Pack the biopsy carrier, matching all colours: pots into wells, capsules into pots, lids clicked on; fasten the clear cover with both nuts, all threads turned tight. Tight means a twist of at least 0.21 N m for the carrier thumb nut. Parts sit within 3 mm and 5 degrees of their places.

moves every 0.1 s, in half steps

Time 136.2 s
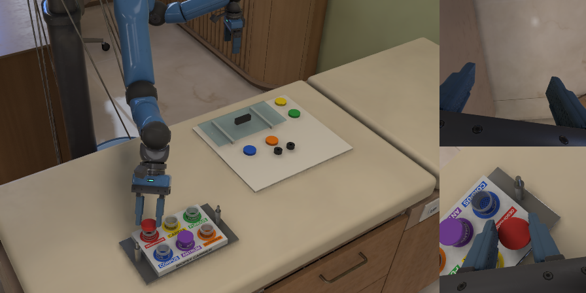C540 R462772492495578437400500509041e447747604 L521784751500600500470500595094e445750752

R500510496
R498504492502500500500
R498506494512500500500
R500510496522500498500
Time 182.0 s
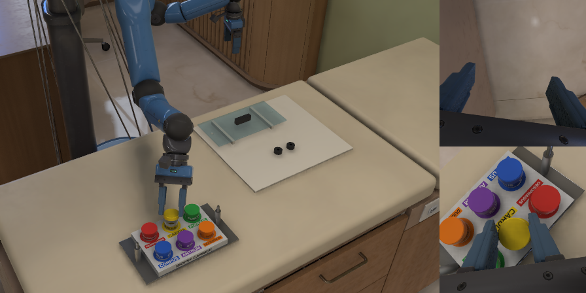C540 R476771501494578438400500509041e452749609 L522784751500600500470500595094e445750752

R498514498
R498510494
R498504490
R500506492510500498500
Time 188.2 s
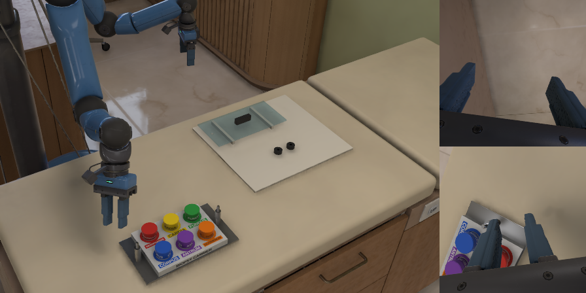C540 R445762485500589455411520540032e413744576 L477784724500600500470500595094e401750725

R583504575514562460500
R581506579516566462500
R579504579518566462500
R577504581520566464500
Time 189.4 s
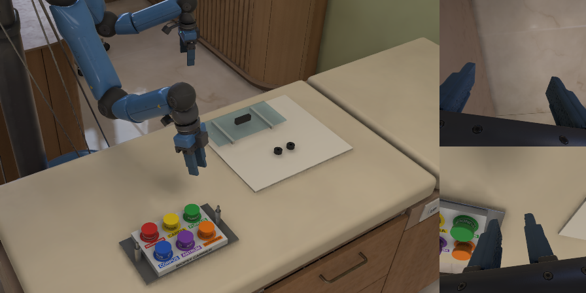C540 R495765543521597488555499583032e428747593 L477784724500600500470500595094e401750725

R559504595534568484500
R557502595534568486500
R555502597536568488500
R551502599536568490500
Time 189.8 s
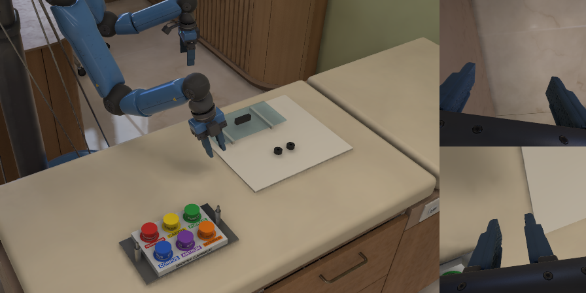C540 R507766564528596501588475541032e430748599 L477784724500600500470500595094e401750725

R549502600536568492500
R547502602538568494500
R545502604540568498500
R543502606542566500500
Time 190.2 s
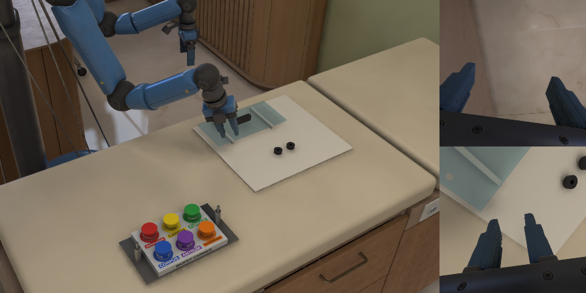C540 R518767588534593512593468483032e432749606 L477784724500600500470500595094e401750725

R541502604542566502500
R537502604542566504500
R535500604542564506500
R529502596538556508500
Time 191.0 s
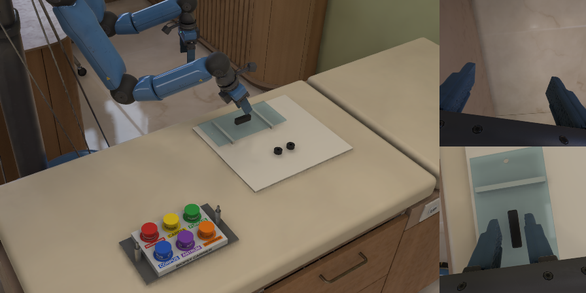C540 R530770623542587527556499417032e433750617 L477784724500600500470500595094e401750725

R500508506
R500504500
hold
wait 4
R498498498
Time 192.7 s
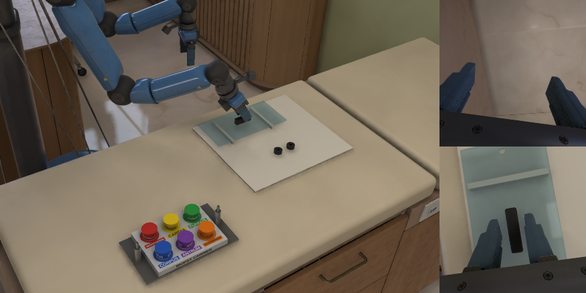C540 R530778623542587527555500416032e430752618 L477784724500600500470500595094e401750725

R500516500
hold
hold
R498498500500500500468
hold
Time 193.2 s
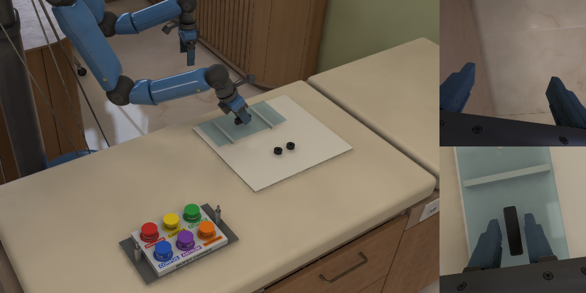C540 R530780623542587527555500416032e429752618 L477784724500600500470500595094e401750725

R500500500
hold
hold
hold
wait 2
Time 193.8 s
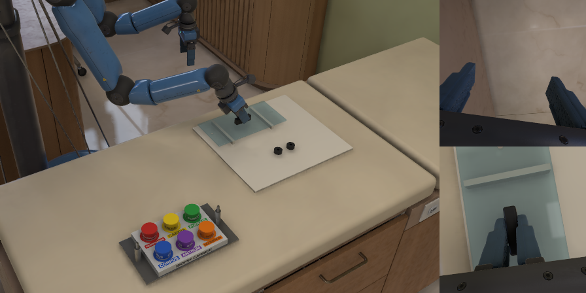C540 R530780623542587527554500416016e429752618 L477784724500600500470500595094e401750725

R494486486
R488474468
R479472442
R471476418
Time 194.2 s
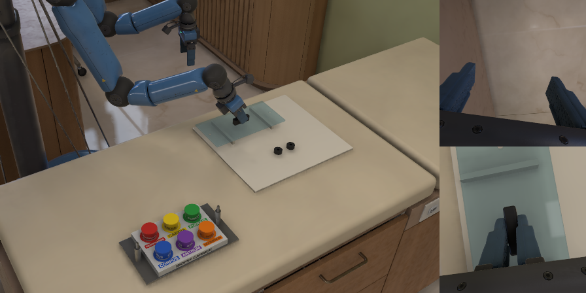C540 R527776616542587527555500416016e428752615 L477784725500600500470500595094e401750725

R465480404
R463482400
R465484398
R465484398
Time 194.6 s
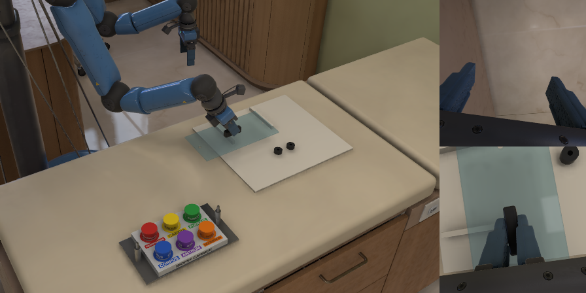C540 R519773593542586527555500416016e427752607 L477784724500600500470500595094e401750725

R463484398
R463484398
R463482398500500500500
R463482398
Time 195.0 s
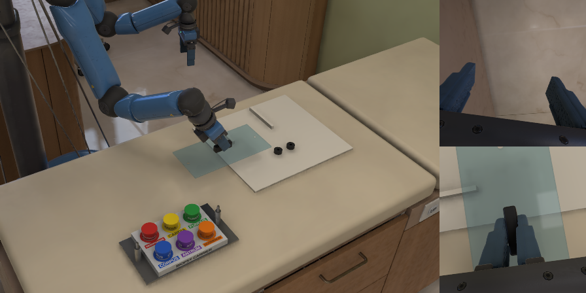C540 R511769570542586528555500416016e427749598 L477784724500600500470500595094e401750725

R465484400
R465484400
R463482398
R463482398
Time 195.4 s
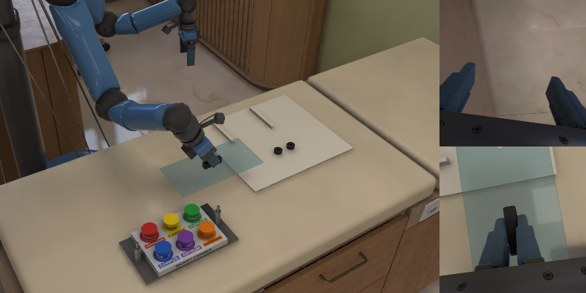C540 R503766548542586528555500416016e427744585 L477784724500600500470500595094e401750725

R463484398
R463484398
R463482400
R463482400
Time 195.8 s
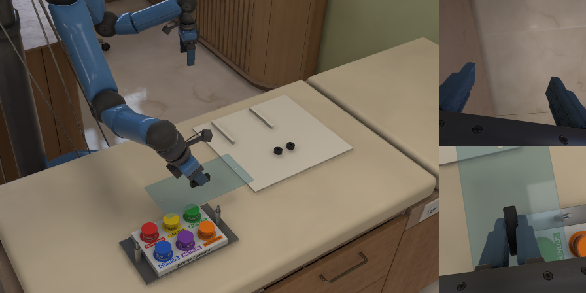C540 R495763525542586528555500416016e427735571 L477784724500600500470500595094e401750725

R463482398
R465484400
R467490410
R471498424498500500500
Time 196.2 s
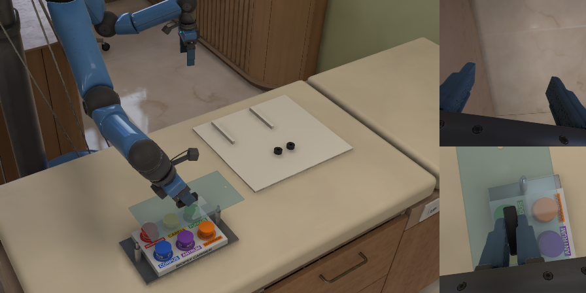C540 R487760503542586528555500416016e426721557 L477784724500600500470500595094e401750725

R481510448
R490518472
R496516490
R500508498500500500500
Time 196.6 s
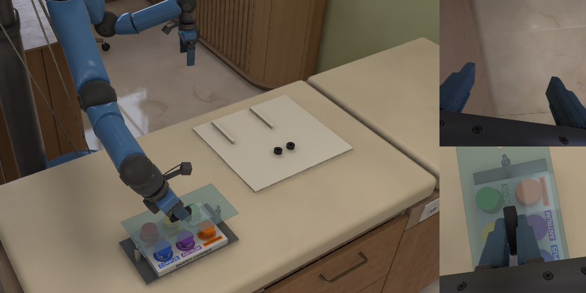C540 R484763495542587528555500417016e425714551 L477784724500600500470500595094e401750725

R500502500
hold
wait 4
R500496502
hold
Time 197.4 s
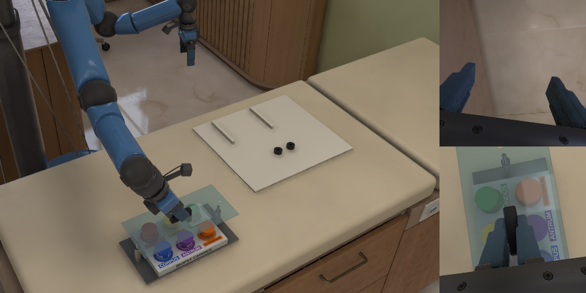C540 R484764495542587528555500417016e425714551 L477784724500600500470500595094e401750725

hold
hold
R494506496
R492512494
R494506496
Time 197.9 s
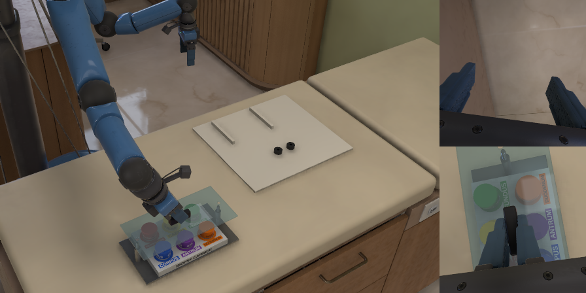C540 R483766495542586528555500417016e425714551 L477784724500600500470500595094e401750725

R498500498
R498502500
R500506500
R500508500
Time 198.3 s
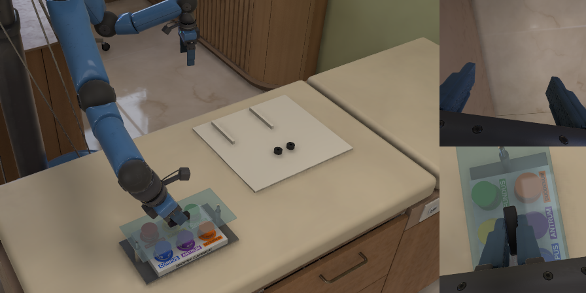C540 R483767494542587528555500417016e425713551 L477784724500600500470500595094e401750725

R500506500
hold
hold
hold
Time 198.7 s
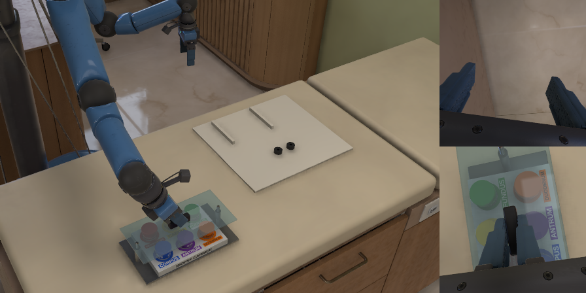C540 R483768494542587528555500417016e425713551 L477784724500600500470500595094e401750725

R498508500
R498516500
R500514500
R500508500500500500514
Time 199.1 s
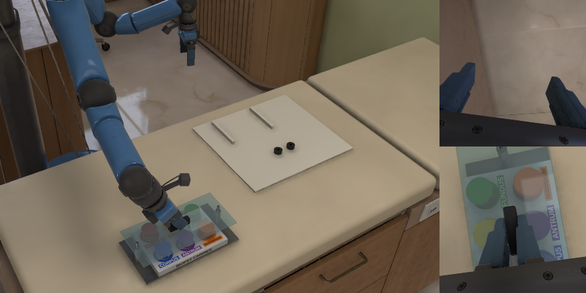C540 R483771494542586528555500417016e425713550 L477784724500600500470500595094e401750725

R500502502
hold
R498500502
hold
hold
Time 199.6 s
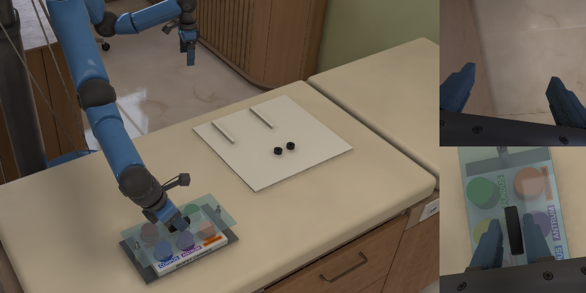C540 R483771494542587528555500417030e425713550 L477784724500600500470500595094e401750725

hold
R500500500
hold
hold
R502476504500500500509
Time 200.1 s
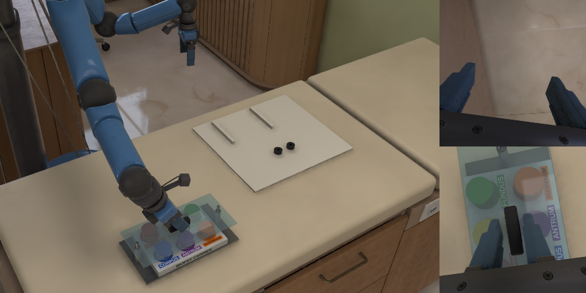C540 R483771494542587528555500417030e425713550 L477784724500600500470500595094e401750725

R508454510
R528456538
R551468567
R567488587500498500500
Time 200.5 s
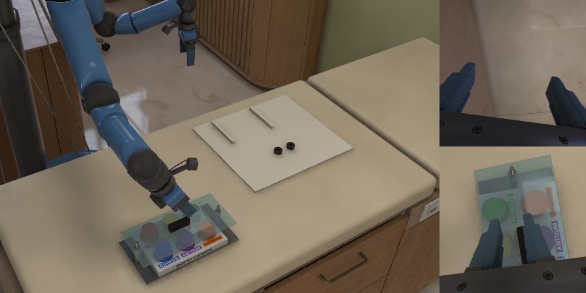C540 R489763502542587527555500417030e427720556 L477784724500600500470500595094e401750725

R575506595
R577514597
R575514595
R573512595
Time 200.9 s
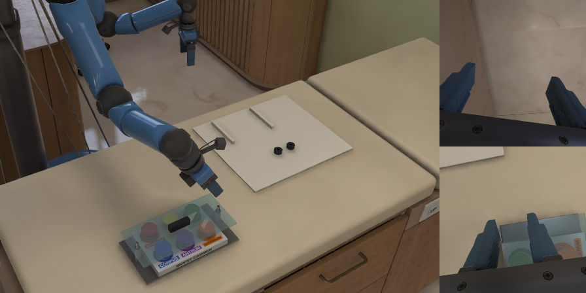C540 R506765524541587527556500417039e434730569 L477784724500600500470500595094e401750725

R575512597
R575512595500498500500
R573512595
R575512595
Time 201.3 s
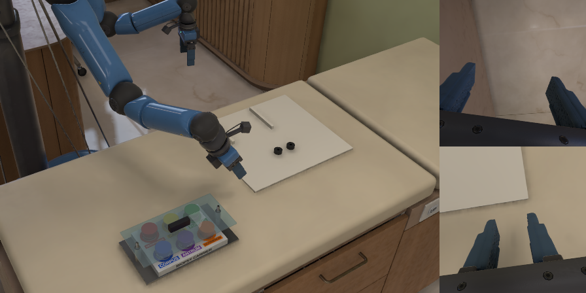C540 R523768545541587528556500417039e440733581 L477784724500600500470500595094e401750725

R575512595
R573512595
R573512595
R575512595500498498500
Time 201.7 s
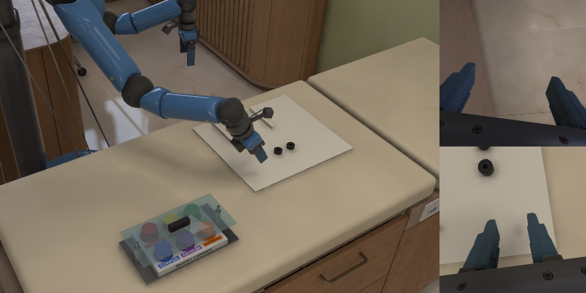C540 R540771567541587528556500417039e448733590 L477784724500600500470500595094e401750725

R573512593
R565512583
R555512573502500500500
R541514552
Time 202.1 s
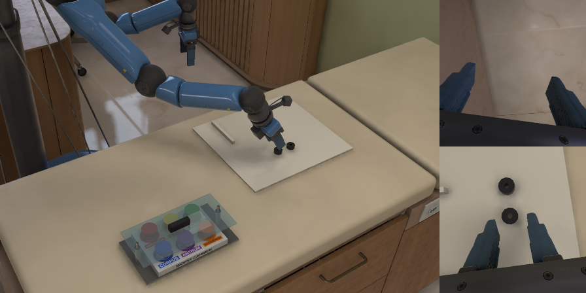C540 R555774586541587529557500418039e456728598 L477784724500600500470500595094e401750725

R524518530
R510516514
R502510504
R500504500
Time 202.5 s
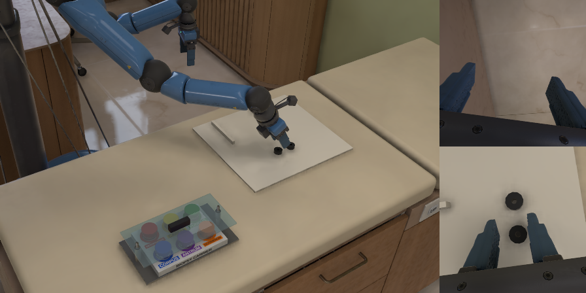C540 R558777590541587529557500418039e459726600 L477784724500600500470500595094e401750725

hold
hold
R496504494
R494512488
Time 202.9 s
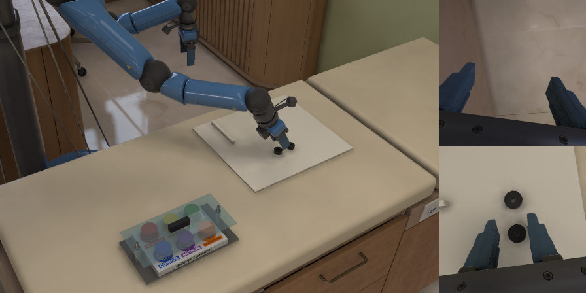C540 R558778590541587529557500418039e458726599 L477784724500600500470500595094e401750725

R496522492
R498530498
R500526500
R500516500
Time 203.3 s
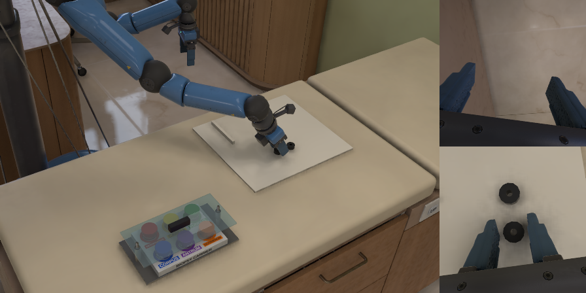C540 R558784589541587529557500418039e458726599 L477784724500600500470500595094e401750725

R500506500
hold
hold
R500498500500500500484
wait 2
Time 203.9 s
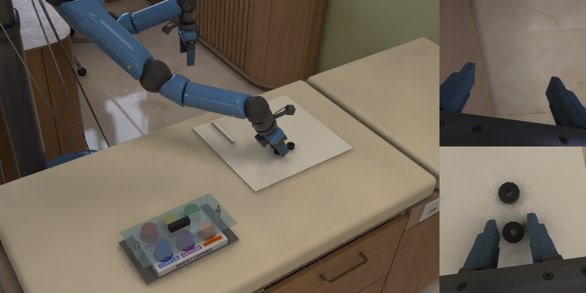C540 R558785589541587529557500418039e459726599 L477784724500600500470500595094e401750725

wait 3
R500498500500500500494
hold
hold
R498500500
hold
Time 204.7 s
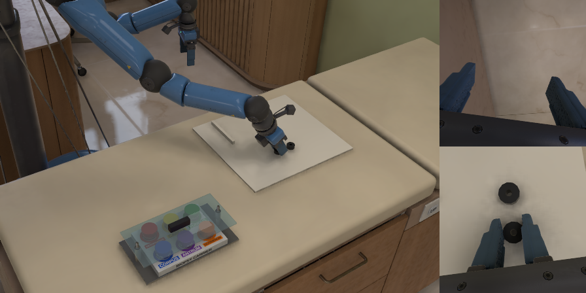C540 R558785589541587529557500418026e459726599 L477784724500600500470500595094e401750725

R498498498498498500500
R494488490492490498500
R488478480486480496500
R478478468476464496500
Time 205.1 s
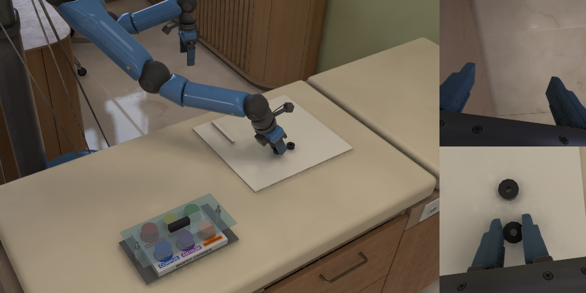C540 R556782587540588527564495423026e458727598 L477784724500600500470500595094e401750725

R470482456468448496500
R465486446464438498500
R463488442462434500500
R463486442462434502500
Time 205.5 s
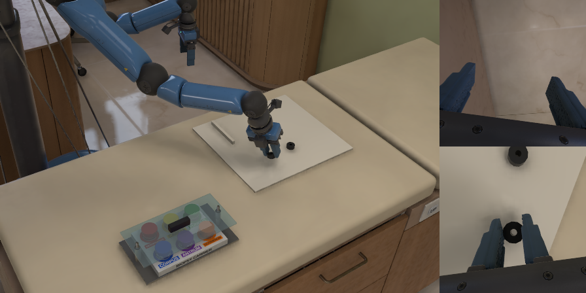C540 R549779575531593519590477463026e457726595 L477784724500600500470500595094e401750725

R463486442462432504500
R463486442466430506500
R463486444468430508500
R463486442470430512500
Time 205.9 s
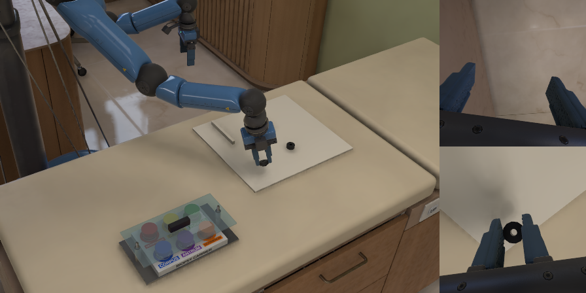C540 R541776562520598507596479520026e457725592 L477784724500600500470500595094e401750725

R463486442470430514500
R463486442472428516500
R463486444476428520500
R463484442478430522500
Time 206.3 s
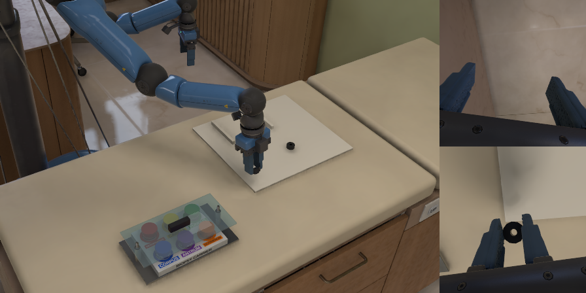C540 R533773549507600494572499570026e457722589 L477784724500600500470500595094e401750725

R461484442480430524500
R461486444484428526500
R463484444486428528500
R463484442486430530500
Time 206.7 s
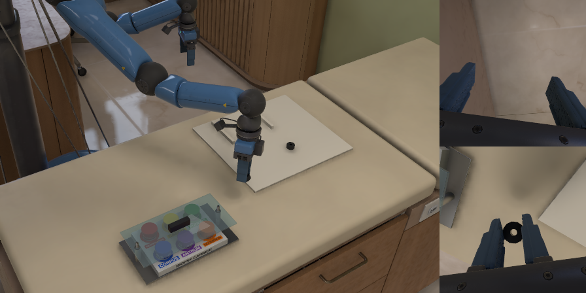C540 R524770537495598481523519595026e458720586 L477784724500600500470500595094e401750725

R463484442490430532500
R463484442494430534500
R463482442494432536500
R461484444496432538500
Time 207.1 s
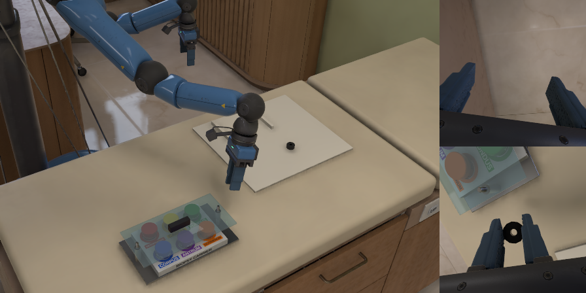C540 R516766523483594470465523591026e458717583 L477784724500600500470500595094e401750725

R463484444500434538500
R467486448502442536500
R472490456504450532500
R478498466504464524500
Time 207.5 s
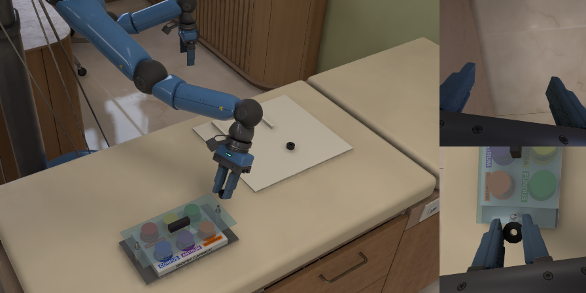C540 R508763512473588461425506566026e458714579 L477784724500600500470500595094e401750725

R484502476502476514500
R492504488500488506500
R496506496
R500504498
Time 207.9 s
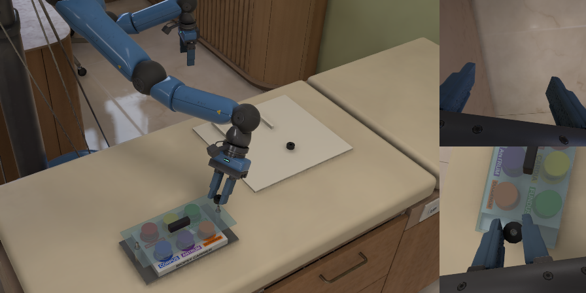C540 R506764509472587459418500557026e457714578 L477784724500600500470500595094e401750725

R500502500
R500500500500500500500
hold
R500498500
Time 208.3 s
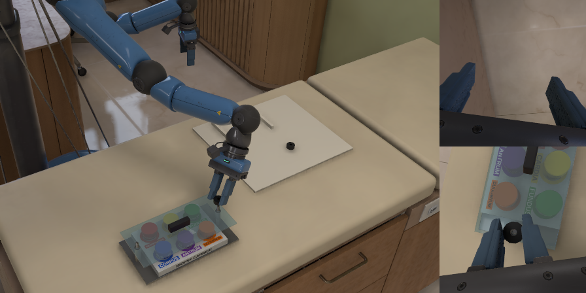C540 R506765509471587459418500557026e457714578 L477784724500600500470500595094e401750725

hold
R500506502
R500512502
R500512500
R500508500
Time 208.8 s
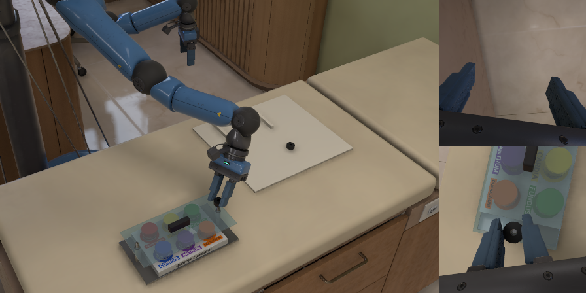C540 R506767509471587459418500557026e457714578 L477784724500600500470500595094e401750725

R500508500
R500510500
R500506500
hold
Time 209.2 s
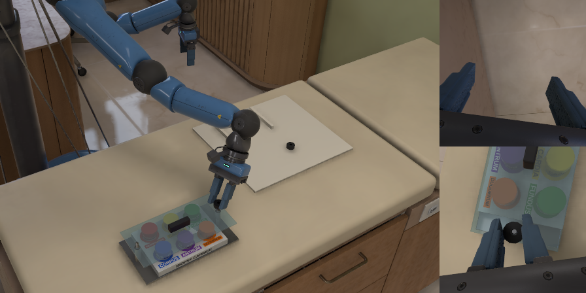C540 R506769509471587459418500557026e457713578 L477784724500600500470500595094e401750725

hold
R498504500
R500508500500500500512
R500506500
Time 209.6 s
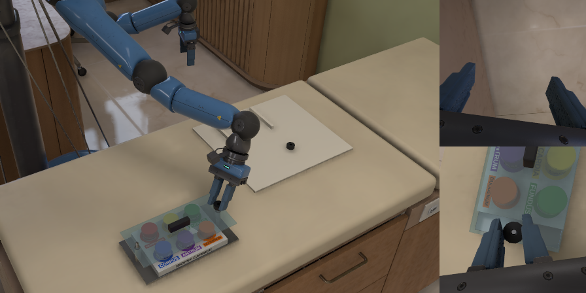C540 R506770509471587459418500557026e457713578 L477784724500600500470500595094e401750725

hold
hold
hold
hold
R500500500500498500500
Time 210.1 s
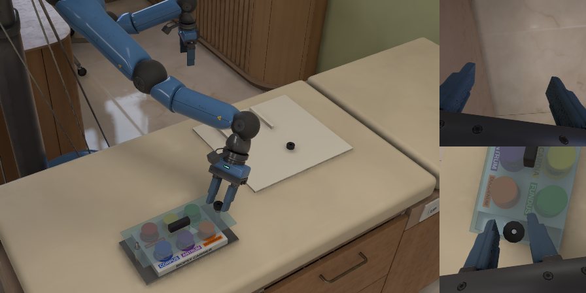C540 R506770509472587459418500557038e457713578 L477784724500600500470500595094e401750725

R500500500504490498500
R500500500510478494500
R500500498514464492500
R502502498518452492500
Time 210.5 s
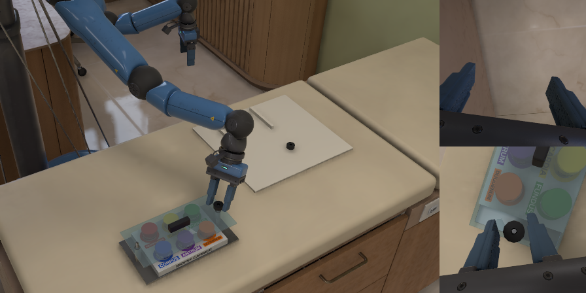C540 R507770509482590461410500543038e453720579 L477784724500600500470500595094e401750725

R502502496522446494500
R504502498524444496500
R504504500526444498500
R504502500526444500500
